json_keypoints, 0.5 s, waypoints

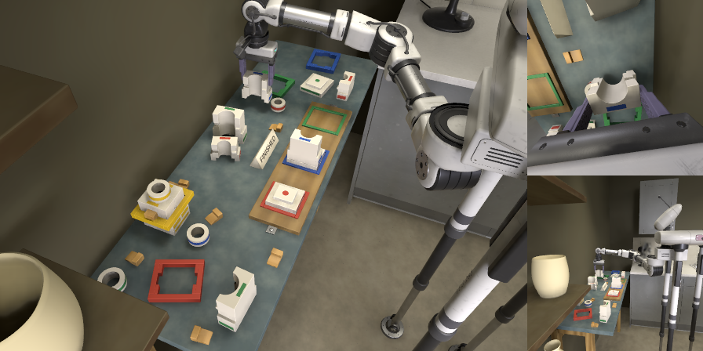R 792 -272 116, 0 -1 -100, 100 8 0, 76. Base. Camera 356 678 830, 27 -61 -74, -92 -40 0
{"arm": {"points": [791.7, -271.0, 236.3, 744.6, -275.6, 116.2, 839.8, -268.3, 116.5]}, "base": [0.0, 0.0, 0.000]}

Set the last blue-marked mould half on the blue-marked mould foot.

{"arm": {"points": [629.5, -173.3, 250.2, 581.0, -174.0, 132.4, 666.4, -172.6, 128.3]}, "base": [-0.1, 0.0, 0.000]}
